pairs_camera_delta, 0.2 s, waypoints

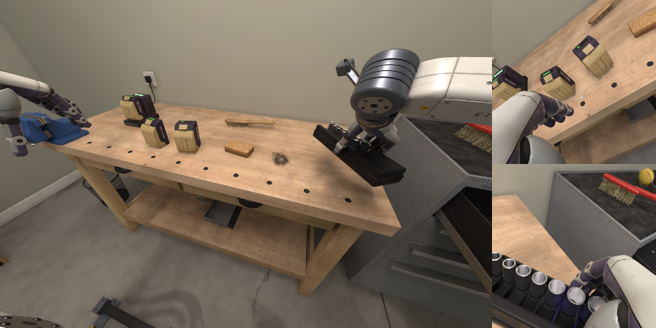R 286 -46 445, -10 53 84, 96 -17 22, 69, tips 15 6 125, 21 89 126, 4 89 125, -13 89 122, -28 95 107. L -388 -61 335, 0 79 62, -20 61 -77, 96, tips 15 12 123, 21 -106 124, 4 -106 125, -13 -107 122, -28 -104 102. Base. Head 12 38. Camera 475, 0 -79 -62

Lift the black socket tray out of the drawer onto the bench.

R: position x=+2 y=+0 z=-3 rotation rx=+0.2 ry=-0.1 rz=+0.0 grip=-15 thumb thumb_x=+0 thumb_y=+44 thumb_z=-10 index index_x=+1 index_y=-25 index_z=-2 middle middle_x=+0 middle_y=-14 middle_z=-2 ring ring_x=+1 ring_y=-6 ring_z=+0 little little_x=+0 little_y=-3 little_z=+1 | L: position x=+1 y=+0 z=-1 rotation rx=+0.0 ry=-0.1 rz=+0.2 | base forward=+4 left=+38 turn_left=+4.0 | head pan=+0.5 tilt=+0.1
